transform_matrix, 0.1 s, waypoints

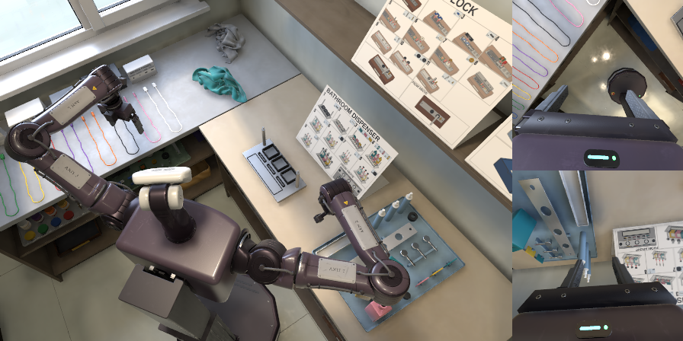R 434 -413 978, 44 -36 -82, 63 77 0, 54. L 398 442 1153, 0 0 -100, 0 -100 0, 110. Base. Camera -190 -356 2190, 46 23 -86, 35 -93 -6
right matrix: -0.635 0.634 0.442 0.434 0.519 0.774 -0.363 -0.413 -0.572 -0.001 -0.820 0.978; gripper: 0.054
left matrix: 1.000 0.001 -0.003 0.398 0.001 -1.000 -0.002 0.442 -0.003 0.002 -1.000 1.153; gripper: 0.110
base: 0.000 0.000 0.000

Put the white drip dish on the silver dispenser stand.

right matrix: -0.666 0.606 0.435 0.404 0.486 0.795 -0.363 -0.424 -0.566 -0.030 -0.824 0.981
left matrix: 1.000 0.001 -0.001 0.398 0.001 -1.000 -0.001 0.442 -0.001 0.001 -1.000 1.152
base: -0.001 0.000 0.001
